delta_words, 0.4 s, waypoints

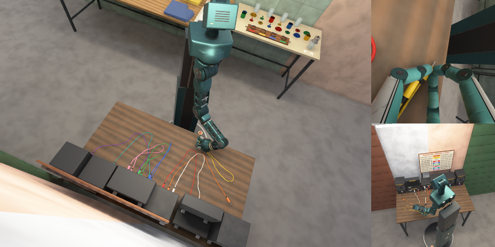R 251 1351 581, -36 69 62, 57 -36 73, 3, tips 0 -11 151, 7 4 150, -9 5 151. Base. Camera 1374, 10 88 47, 99 -11 0

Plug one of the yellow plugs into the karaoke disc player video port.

R right 2 up 12 near 3 tipaway 0 open 17t500492501i508505502m493504501 B500500500
